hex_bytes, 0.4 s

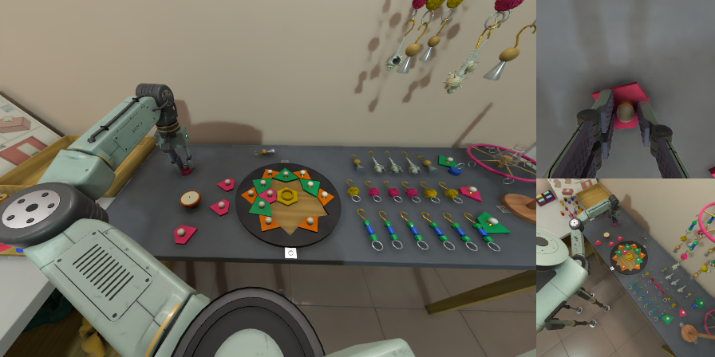R -311 434 510, 0 100 0, 99 0 15, 25. Base. Head -13 45. Camera 463, 0 70 71, 100 0 0

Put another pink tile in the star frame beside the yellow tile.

8007FF802800800800FFE800800800800800
